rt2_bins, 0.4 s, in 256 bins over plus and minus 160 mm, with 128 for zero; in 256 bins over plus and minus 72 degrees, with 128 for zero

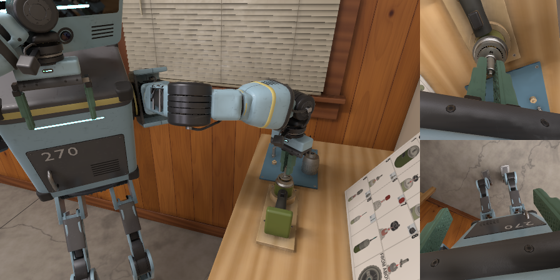R 299 2 370, 0 0 -100, 0 -100 0, 110. L 374 563 124, 0 -1 -100, -97 -23 0, 11. Base. Camera 930 72 615, -80 35 -48, 40 92 -1

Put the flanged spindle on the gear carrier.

0 128 128 128 128 128 128 0 128 128 124 128 128 128 255 128 128 128
